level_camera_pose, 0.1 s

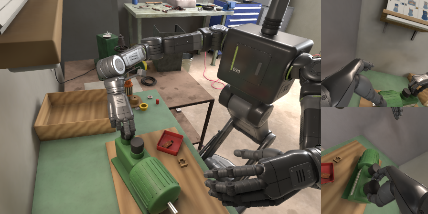R -93 490 505, 0 100 1, 39 1 -92, 36, tips 15 21 124, 24 71 125, 6 72 125, -9 40 58, -21 39 53. L 150 320 243, -64 58 51, 72 20 67, 96, tips 15 12 123, 21 -106 124, 4 -106 125, -13 -107 122, -28 -104 102. Base. Camera 670, 3 60 80, 100 -6 0
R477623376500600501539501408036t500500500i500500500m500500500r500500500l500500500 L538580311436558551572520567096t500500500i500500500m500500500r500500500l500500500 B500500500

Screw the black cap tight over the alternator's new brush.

R477623376500600500501500400020t500515497i499493498m500493498r500501499l500501498
